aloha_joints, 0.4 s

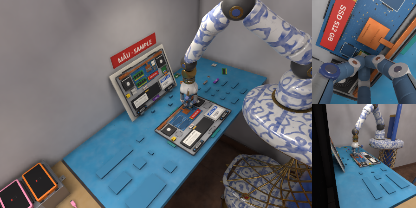R joints -33 46 -19 109 28 30 -4, 475 139 33, 0 0 -100, 100 -1 0, 0, tips 0 -6 148, 7 4 148, -7 4 147. Torso joints 580. Base. Camera 4 794 775, 56 -49 -67, -74 -67 -12
[-0.582, 0.798, -0.324, 1.906, 0.481, 0.519, -0.063, 0.00, 0.000, -0.006, 0.148, 0.007, 0.004, 0.148, -0.007, 0.004, 0.147, 0.580, 0.000, 0.000, 0.000]

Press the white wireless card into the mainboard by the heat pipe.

[-0.579, 0.807, -0.321, 1.897, 0.482, 0.518, -0.064, 0.00, 0.000, -0.001, 0.145, 0.001, 0.001, 0.144, -0.002, 0.001, 0.144, 0.580, 0.000, 0.000, 0.000]
